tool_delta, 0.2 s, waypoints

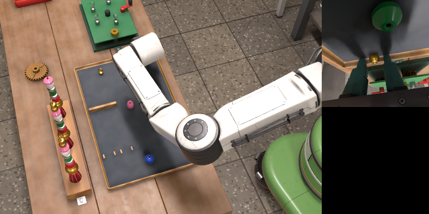R -81 1068 940, -20 77 61, -95 0 -32, 30. Base. Camera 1095, 0 83 56, 100 0 0

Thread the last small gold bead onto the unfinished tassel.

R502500502500500500484 B500500500
